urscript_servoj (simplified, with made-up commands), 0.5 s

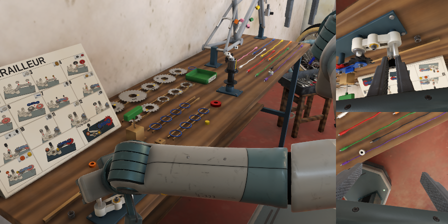R joints 122 95 -92 130 -72 114 -106, 326 -500 1009, 0 0 -100, -56 -83 0, 128. L joints 107 110 -116 93 121 -47 125, 446 699 839, 68 -27 -68, 38 93 0, 15. Torso joints 610. Base. Camera 3 1075 1323, 49 -74 -46, -83 -56 0
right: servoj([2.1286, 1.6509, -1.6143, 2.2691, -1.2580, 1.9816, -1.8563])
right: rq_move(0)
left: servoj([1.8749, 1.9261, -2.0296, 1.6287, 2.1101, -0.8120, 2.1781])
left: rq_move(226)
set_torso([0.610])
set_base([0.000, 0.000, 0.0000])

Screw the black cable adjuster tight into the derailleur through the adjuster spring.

right: servoj([2.1308, 1.6490, -1.6116, 2.2677, -1.2546, 1.9853, -1.8547])
left: servoj([1.9513, 1.8744, -2.0829, 1.5035, 2.2125, -0.9721, 1.9661])
left: rq_move(255)
set_torso([0.609])
set_base([0.000, 0.000, 0.0002])
